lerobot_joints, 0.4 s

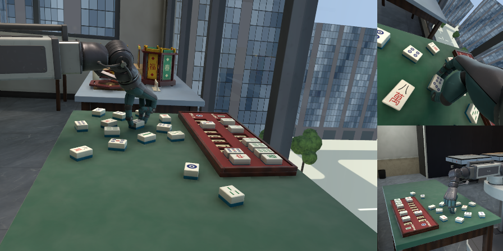R joints -26 93 29 21 -63 -36, 549 329 25, -1 -1 -100, 53 85 -1, 40, tips 15 18 122, 24 73 123, 6 74 123, -8 31 78, -18 32 69. Torso joints 499. Base. Camera 669 -642 306, 4 96 -28, 100 -2 9
{"j1.pos": -26.4, "j2.pos": 93.0, "j3.pos": 28.9, "j4.pos": 20.9, "j5.pos": -62.5, "j6.pos": -36.3, "grip.pos": 43, "thumb_x.pos": 15.0, "thumb_y.pos": 18.5, "thumb_z.pos": 121.8, "index_x.pos": 23.8, "index_y.pos": 73.2, "index_z.pos": 122.8, "middle_x.pos": 6.0, "middle_y.pos": 73.7, "middle_z.pos": 122.6, "ring_x.pos": -8.4, "ring_y.pos": 31.1, "ring_z.pos": 77.8, "little_x.pos": -17.9, "little_y.pos": 32.0, "little_z.pos": 69.5, "t1.pos": 499.3, "forward.pos": 0.0, "left.pos": 0.0, "turn_left.pos": 0.0}

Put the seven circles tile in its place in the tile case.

{"j1.pos": -26.4, "j2.pos": 93.6, "j3.pos": 28.9, "j4.pos": 20.8, "j5.pos": -63.1, "j6.pos": -36.1, "grip.pos": 24, "thumb_x.pos": 16.2, "thumb_y.pos": 32.4, "thumb_z.pos": 119.1, "index_x.pos": 22.6, "index_y.pos": 64.7, "index_z.pos": 121.6, "middle_x.pos": 6.1, "middle_y.pos": 64.9, "middle_z.pos": 120.3, "ring_x.pos": -8.3, "ring_y.pos": 29.4, "ring_z.pos": 71.1, "little_x.pos": -16.2, "little_y.pos": 31.1, "little_z.pos": 62.3, "t1.pos": 499.3, "forward.pos": 0.1, "left.pos": 0.1, "turn_left.pos": 0.0}
